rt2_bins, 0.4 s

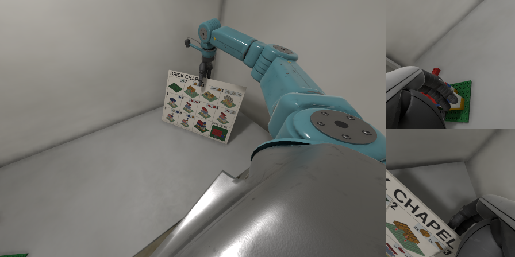R 511 -535 238, -15 47 -87, 27 -83 -49, 51, tips 15 14 124, 21 80 125, 4 79 125. L 339 382 152, -1 0 -100, -100 9 1, 45, tips 15 -17 124, 24 -76 125, 7 -77 125. Base. Head -47 49. Camera 128 -57 582, 45 -48 -75, -73 -68 0

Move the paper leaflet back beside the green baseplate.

0 128 128 127 128 128 128 138 128 133 128 128 124 128 128 124 128 128 128 128 128 128 128 136 128 128 128 128 128 128 128 128 128 128 128 128 128 128
